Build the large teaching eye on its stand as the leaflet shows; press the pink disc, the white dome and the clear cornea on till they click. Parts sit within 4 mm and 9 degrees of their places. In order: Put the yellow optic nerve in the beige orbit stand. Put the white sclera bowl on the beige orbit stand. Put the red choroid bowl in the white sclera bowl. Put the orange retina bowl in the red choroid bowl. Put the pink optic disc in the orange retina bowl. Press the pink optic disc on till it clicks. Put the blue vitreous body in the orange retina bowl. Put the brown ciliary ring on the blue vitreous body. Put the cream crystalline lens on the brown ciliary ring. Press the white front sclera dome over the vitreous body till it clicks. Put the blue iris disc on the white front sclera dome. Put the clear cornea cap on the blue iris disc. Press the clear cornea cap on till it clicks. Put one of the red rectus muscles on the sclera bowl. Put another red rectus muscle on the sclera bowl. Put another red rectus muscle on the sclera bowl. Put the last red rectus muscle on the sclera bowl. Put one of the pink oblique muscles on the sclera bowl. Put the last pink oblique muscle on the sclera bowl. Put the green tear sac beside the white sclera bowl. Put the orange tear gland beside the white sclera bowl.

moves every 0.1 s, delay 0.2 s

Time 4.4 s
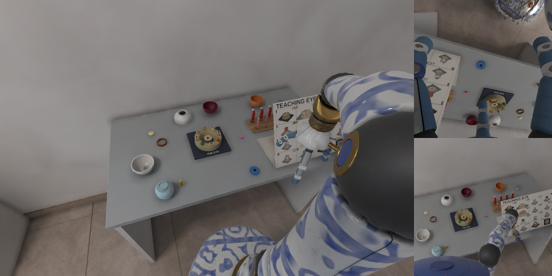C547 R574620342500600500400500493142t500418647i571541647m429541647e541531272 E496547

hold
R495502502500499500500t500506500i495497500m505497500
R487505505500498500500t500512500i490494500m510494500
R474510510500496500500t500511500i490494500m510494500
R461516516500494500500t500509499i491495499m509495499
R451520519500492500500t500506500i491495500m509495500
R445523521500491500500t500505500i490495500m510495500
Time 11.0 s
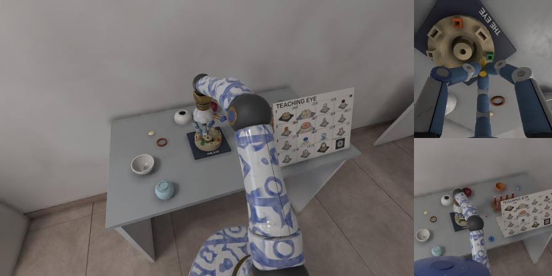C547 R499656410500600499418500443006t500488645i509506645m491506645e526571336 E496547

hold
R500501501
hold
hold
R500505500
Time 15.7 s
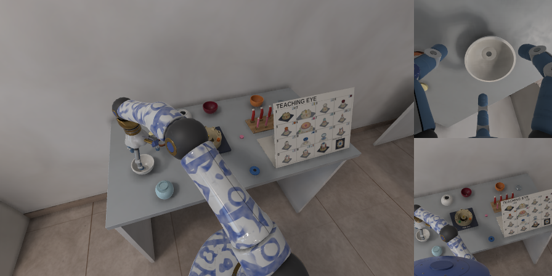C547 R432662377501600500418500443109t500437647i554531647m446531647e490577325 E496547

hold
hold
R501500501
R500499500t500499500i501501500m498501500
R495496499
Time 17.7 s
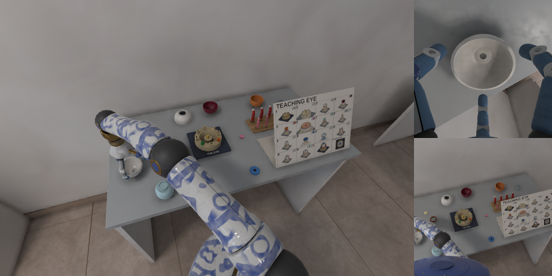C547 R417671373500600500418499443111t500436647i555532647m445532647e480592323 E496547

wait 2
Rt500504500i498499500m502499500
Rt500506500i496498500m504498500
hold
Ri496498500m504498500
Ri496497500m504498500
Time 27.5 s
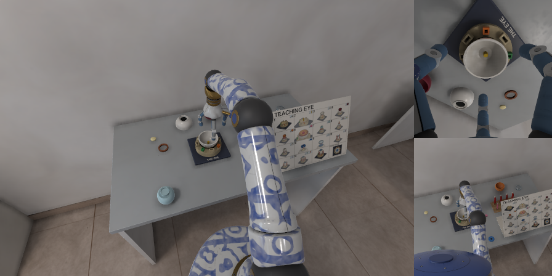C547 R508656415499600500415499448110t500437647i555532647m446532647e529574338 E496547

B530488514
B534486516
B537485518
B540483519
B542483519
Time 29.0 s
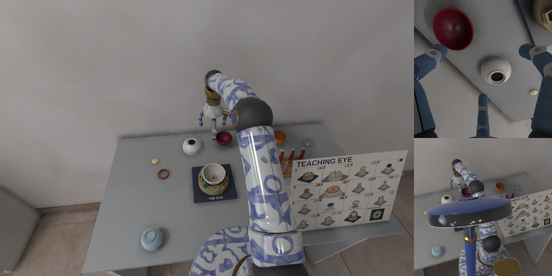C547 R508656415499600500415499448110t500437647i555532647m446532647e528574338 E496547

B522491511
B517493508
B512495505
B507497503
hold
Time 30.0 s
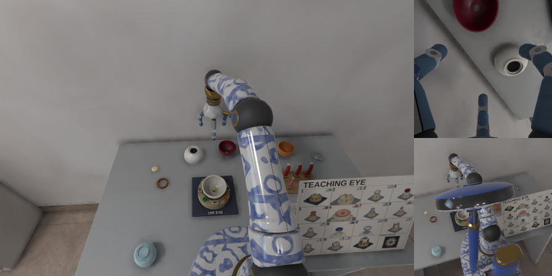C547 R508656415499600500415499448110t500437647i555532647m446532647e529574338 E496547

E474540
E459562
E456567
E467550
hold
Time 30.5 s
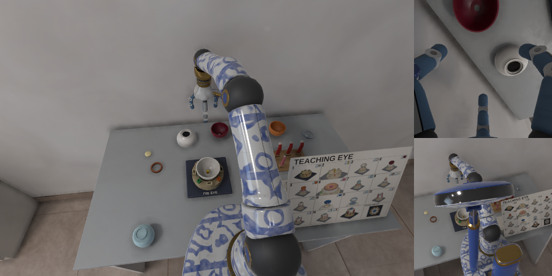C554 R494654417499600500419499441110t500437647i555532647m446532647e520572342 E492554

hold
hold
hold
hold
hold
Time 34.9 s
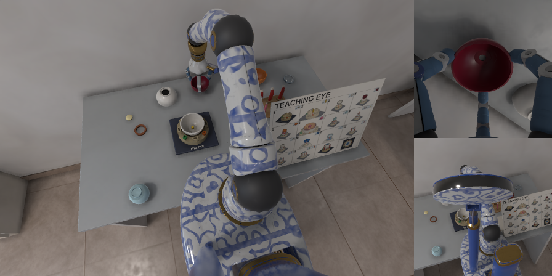C564 R493677415500600500415500448084t500448647i543525646m458525646e516572349 E485564

R498470484
R497465474
R496462466
R495463461
R495466459
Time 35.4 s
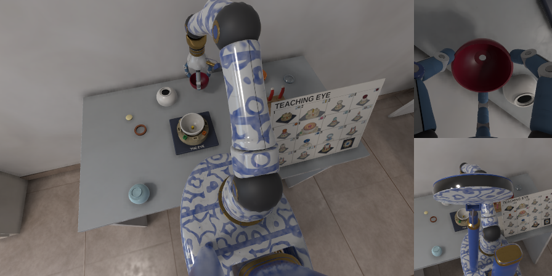C564 R492665409500600501415500448084t500448647i543525646m458525646e517561343 E485564

R495469457
R495475454
R494482450
R493491449
R493500448
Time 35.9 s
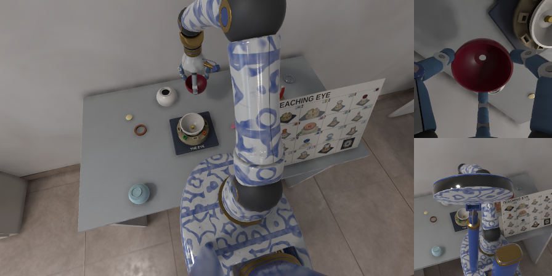C564 R490648387500600501415501448084t500448647i542525646m458525646e519542324 E485564

R494509449
R494515452
R496517462
R497517476
R498513488
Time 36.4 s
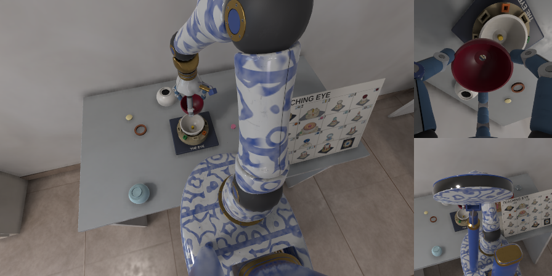C564 R486650361500600501415501448084t500448647i542525646m458525646e519533309 E485564

R499507495
hold
hold
hold
R501508497
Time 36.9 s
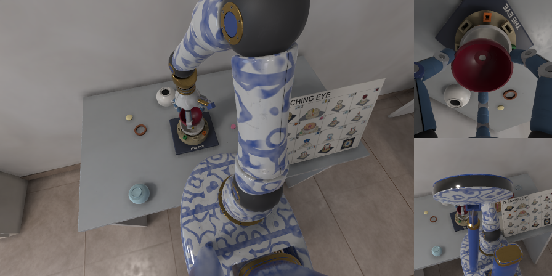C564 R485655354500600501415500448084t500448647i542525646m458525646e518533308 E485564

R502516494
R502517495i479486496
R501513498
R500513500
R500514500
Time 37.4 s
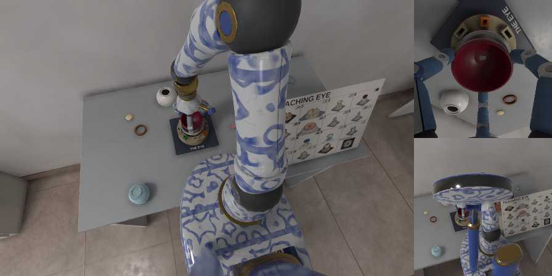C564 R486661352500600500415500448084t500448647i543525647m458525646e517534311 E485564

R500509500
hold
hold
hold
R500500500t500513498i484490497m516490497
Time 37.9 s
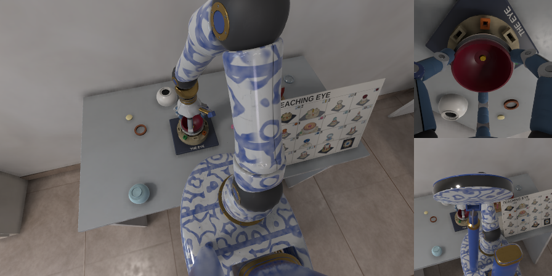C564 R486665353500600500415500448084t500448647i543525647m458525646e515537315 E485564

Rt500504500i494497500m505497500
Rt500499500i501500500m499500500
Rt500499500i501501500m499501500
Rt500498500i501501500m499501500
Rt500498500i502501500m498501500
Rt500495500i506503500m494503500
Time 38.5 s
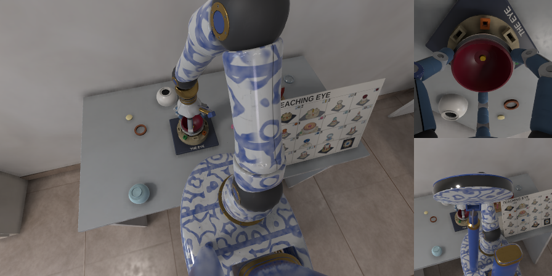C564 R486665353500600500415500448088t500446647i544526647m456526647e515537314 E485564

hold
Rt500498500
hold
R500499500
R500497500
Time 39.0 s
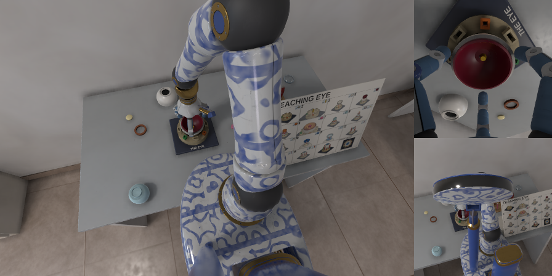C564 R486665353500600500415500448099t500442647i550529647m451529647e515537314 E485564

R500493500
R500488500
R501483502
R509481514
R519481529
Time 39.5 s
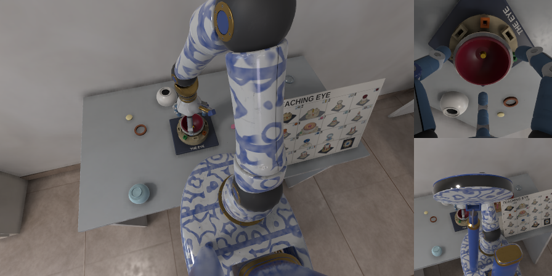C564 R486662353500600500415500448099t500442647i550529647m450529647e516535312 E485564

R528489542
R532498550
R534504553
R536505552e509517529
R538504550
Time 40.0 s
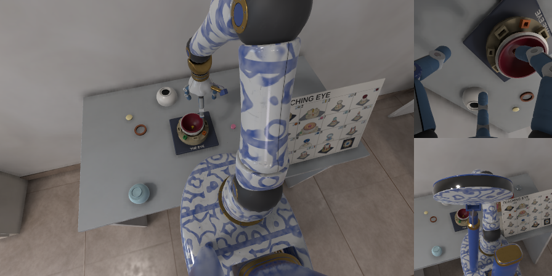C564 R498656371500600500415500448099t500442647i550529647m450529647e522536316 E485564

R539504549
R541504547500501500500
R543505545
R546505543
R548505541
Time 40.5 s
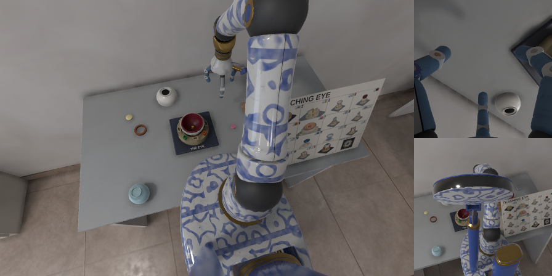C564 R518658397499600499414499448100t500442647i550529647m450529647e529546331 E485564

R550504538
R552504535
R553505534
R552507533
R548512530
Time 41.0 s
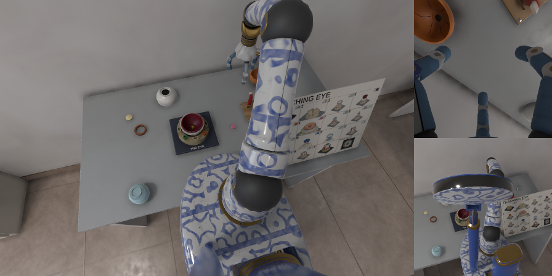C564 R544660417499600499414499448100t500442647i550529647m450529647e541561343 E485564

R541516525
R528519517
R515518510
R504511504
hold
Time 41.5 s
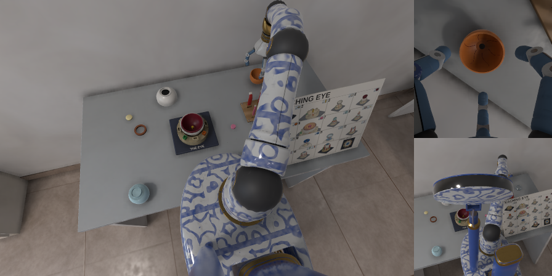C564 R565668429499600499414499448100t500442647i550529647m450529647e551581352 E485564

hold
hold
R501506497t500503500i498499500m503499500
R502513495500499499500t500505500i497498500m504498500
R502516495t500510500i489494500m511494500
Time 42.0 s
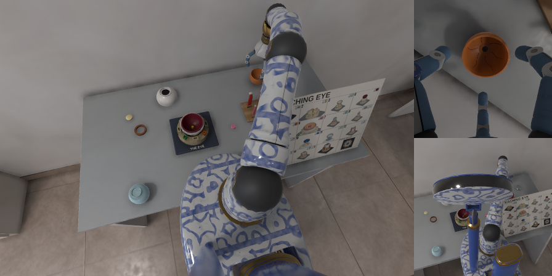C564 R566670430500600500414500448099t500442647i550529647m450529647e552584353 E485564

R501516497500500500500t500501500i499499500m501499500
R501510499t500506500i491495500m509495500
Rt500496500i503502500m496502500
R500500500m496502500
hold
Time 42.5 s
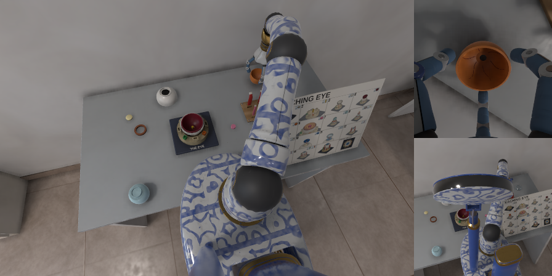C564 R566677428500600500415500448083t500450647i543525647m458524647e552585353 E485564

hold
Rt500504500i496498500m504498500
Rt500505500
Rt500505500
Rt500505500i496497500m504497500
Rt500505500i496497500m504497500
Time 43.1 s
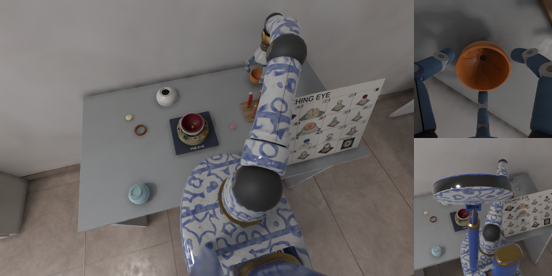C564 R566677428500600500415500448086t500449647i544525647m456526647e553585353 E485564

Rt500505500i496497500m504497500
Rt500501500i499500500m504498500
Rt500505499i493496499m506496499
Rt500512498i485491497m515492497
Rt500518496i477487494m522487494
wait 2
R500498500m522488494
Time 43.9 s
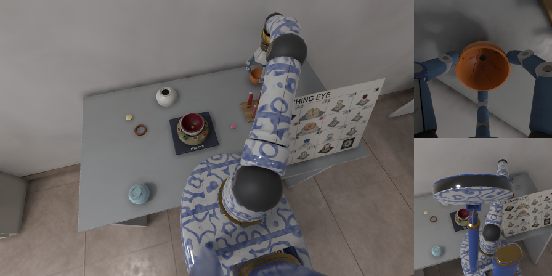C564 R566677428500600500415500448074t500455646i539523647m461522646e552585353 E485564

R500493500
R499487499
R494481494
R488476488
R478472479
R471471472
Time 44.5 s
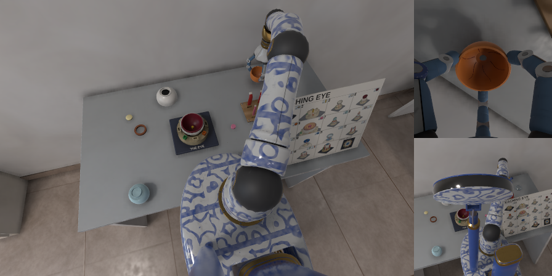C564 R565672427500600500415500448074t500455646i539523647m461522646e552581352 E485564

R467472468
R466474467
R465475467
R465476467
R464478466
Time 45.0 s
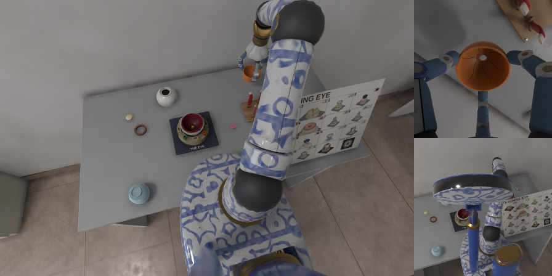C564 R551658413501600501415501448074t500455646i539523647m461522646e546559341 E485564

R464480465
R463482465
R463485465
R462489464
R461492463
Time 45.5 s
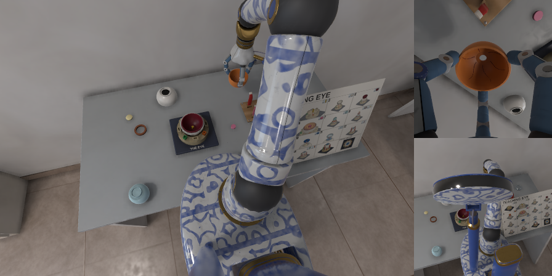C564 R533647396501600501415501448074t500455646i539523647m461522646e537543326 E485564

R461495463
R461498463
R461501464
R462504464
R462505464
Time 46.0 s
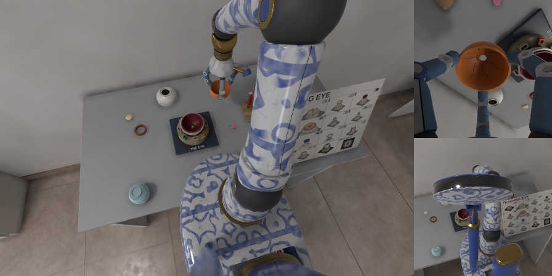C564 R513644377501600500415501448074t500455646i539523647m461522646e529534312 E485564

R463506464
R464509465
R468512469
R478514479
R488513488
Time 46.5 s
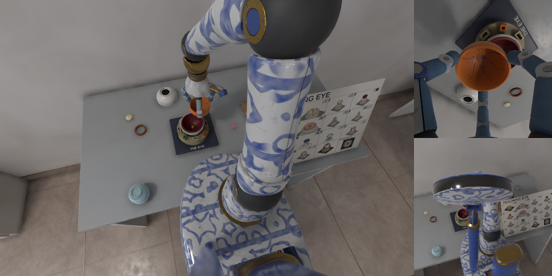C564 R493647358501600500415501448074t500455646i539523647m461522646e523531305 E485564

R495508495
hold
hold
hold
R500505501i479486494
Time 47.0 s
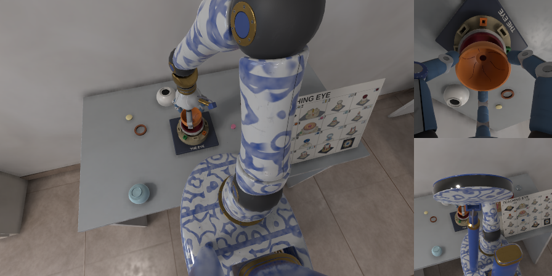C564 R486652352500600500415500448074t500455646i539523647m461522646e520532306 E485564

R500511501
R500515502
R500516502
R500514501
R500512500
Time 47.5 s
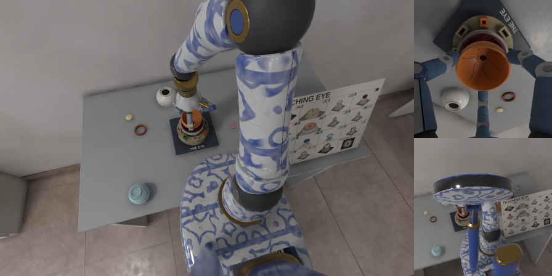C564 R486657352500600499415500448074t500455646i539522647m461523646e520533309 E485564

R500513500
R500514501
R500509501
hold
hold
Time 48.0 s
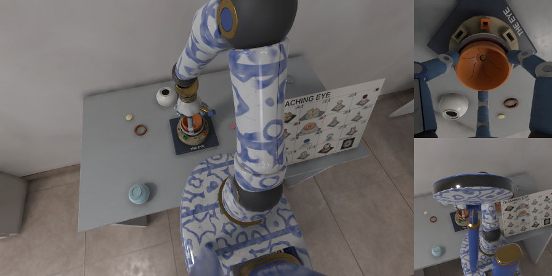C564 R486664353500600499415500448074t500455646i539522647m461523646e517536315 E485564

hold
Rt500513498i483491496m516491497
Rt500504499i494497499m505497499
Rt500499500i501500500m499500500
Rt500499500i501500500m499501500
Rt500498500i502501500m499501500
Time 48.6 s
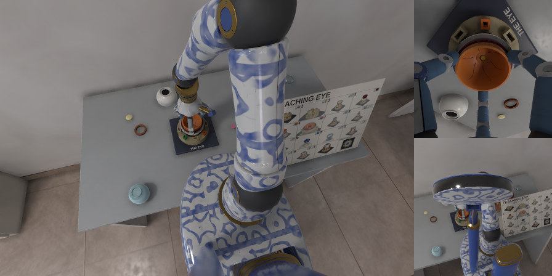C564 R486664353500600499415500448075t500454646i540523647m461523646e517536315 E485564

Rt500498500i502501500m498501500
Rt500495500i505503500m495503500
R500500500t500494500i505504500m493504500
Ri504503500m495503500
hold
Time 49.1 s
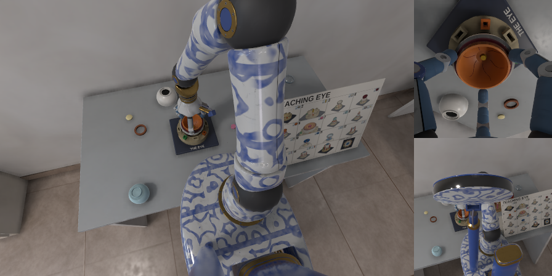C564 R486664353500600499415500448084t500450646i544525647m457525646e517537315 E485564

hold
R500497500
R500493500
R500486500
R500482500
R500487500
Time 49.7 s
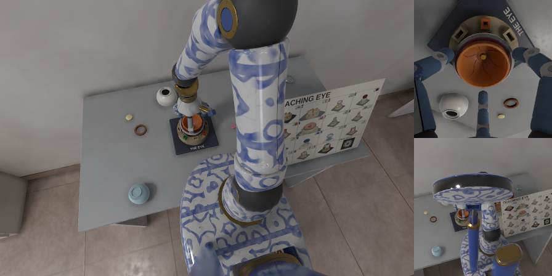C564 R486663353500600500415500448091t500446646i547527647m453527646e518536314 E485564

hold
hold
hold
Rt500500501
Rt500515503i496498503m504497503
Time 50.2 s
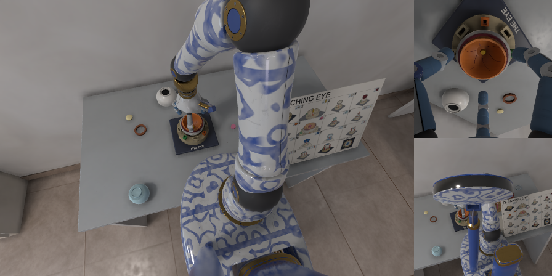C564 R486658353500600499415500448091t500446646i547527647m453527646e519534311 E485564

Rt500536505i485494507m514491508
Rt500558499i476490508m522487509
Rt500568485i471488506m527484506
Rt500554479m520488502
Ri487494500
Rt500510493i495498500m504497500
